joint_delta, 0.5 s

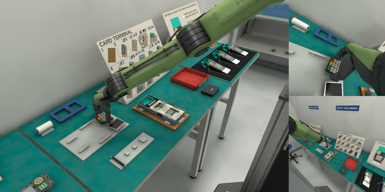R joints 19 40 32 -54 88, 357 -663 847, 1 -1 -100, -22 -98 1, 61, tips 14 9 124, 24 85 125, 6 85 125, -10 40 66. Torso joints 877. Base. Camera 804 -78 1443, -63 -52 -57, -64 77 0

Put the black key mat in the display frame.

R500500499501500486t501508500i500493500m500493500r500500500 B500500500
